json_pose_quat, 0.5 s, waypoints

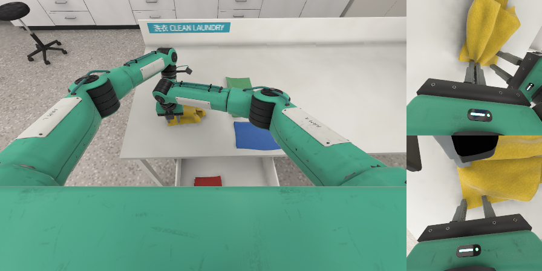R 594 144 817, 7 0 -100, 5 -100 1, 36. L 684 150 840, -43 -4 -90, -90 -2 44, 3. Base. Head 0 60. Camera 124 2 1492, 49 0 -87, 0 -100 0
{"right": {"position": [0.594, 0.144, 0.817], "rotation": [0.003, 0.999, 0.026, 0.035], "gripper": 0.036}, "left": {"position": [0.684, 0.150, 0.840], "rotation": [0.171, 0.699, -0.679, -0.145], "gripper": 0.003}, "base": [0.000, 0.000, 0.000], "head": [0.001, 1.049]}

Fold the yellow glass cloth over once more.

{"right": {"position": [0.594, 0.144, 0.813], "rotation": [0.002, 0.999, 0.026, 0.035]}, "left": {"position": [0.684, 0.149, 0.841], "rotation": [0.167, 0.700, -0.679, -0.143], "gripper": 0.006}, "head": [0.001, 1.046]}
